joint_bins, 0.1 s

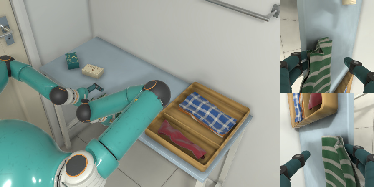R joints 134 47 -108 132 -128 100 135, 506 -126 49, 72 -32 -62, -61 14 -78, 73, tips 0 -44 146, 12 41 147, -12 51 147. L joints 102 57 -75 133 -153 85 90, 542 56 49, 77 -18 -62, 60 -13 79, 68, tips 0 43 146, 12 -42 147, -12 -41 147. Torso joints 317. Base. Camera -206 -569 966, 65 34 -68, 48 -88 1

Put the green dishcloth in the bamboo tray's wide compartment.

128 128 128 128 128 128 128 142 128 129 128 128 128 128 128 128 128 128 128 128 128 127 128 128 122 128 126 128 128 128 128 128 128 128 128 128 128 128
